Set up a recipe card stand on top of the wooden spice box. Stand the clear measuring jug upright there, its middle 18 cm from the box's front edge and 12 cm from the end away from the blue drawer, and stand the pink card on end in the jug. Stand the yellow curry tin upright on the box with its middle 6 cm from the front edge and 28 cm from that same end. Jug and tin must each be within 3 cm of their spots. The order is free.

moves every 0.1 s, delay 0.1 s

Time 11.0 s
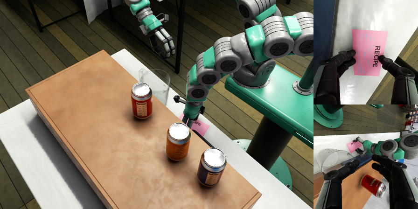C551 R510675451549564441541423451028t500477646i512522647m488522647e532616514 L535735415500600500555500584053t500539646i512469647m488469647e584625413

L503480502
L502485502
hold
hold
hold
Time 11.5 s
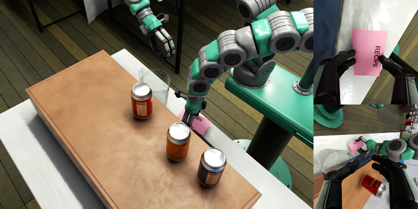C551 R510675451549564441541423451028t500477646i512522647m488522647e532616514 L536729415500600500555500584053t500539646i512469647m488469647e587622413

L499496502501501502500t500494499
L498490504503502504500i500506499m500506499
L496481506507504507500t500493499
L494475509509506510500
L493470511511507512500
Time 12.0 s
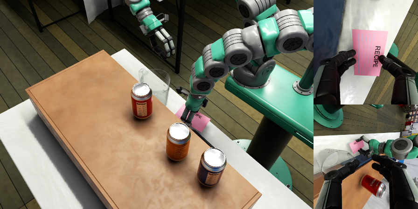C551 R510675451549564441541423451028t500477646i512522647m488522647e532616514 L534722418491599509559499580053t500539646i512469647m488469647e593617408

L493468511512507513500
L492468510512506513500
L493468511512507513500
L494470512512507513500
L493470511512507513500
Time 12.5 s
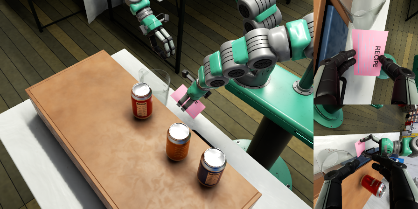C551 R510675451549564441541423451028t500477646i512522647m488522647e532616514 L530706425471590531570498572053t500539646i512469647m488469647e605611393

L493470511511507513500
R501501499 L493472510510506512500
R503504496499500499500 L495480507508504509500
R507508492498500499500t500503500i500497500m500497500 L496487504506503506500
R512514487498500498500t500503499i500498499m500498499 L498493502
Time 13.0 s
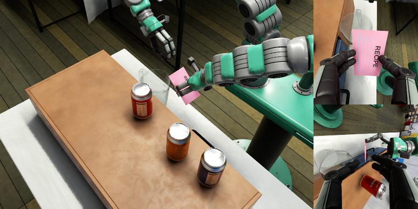C551 R511677449550563440540422452027t500478646i512521647m488521647e532617515 L527693430459578548576500565053t500539646i512469647m488469647e611613382

R516518483498500498500t500506499i500495499m500495499
R516518482498500499500t500501500i500499500m500499500
R514516484t500503500i500498500m500498500
R510513488t500499501i500500501m500500501
R506508493t500502500i500498500m500498500
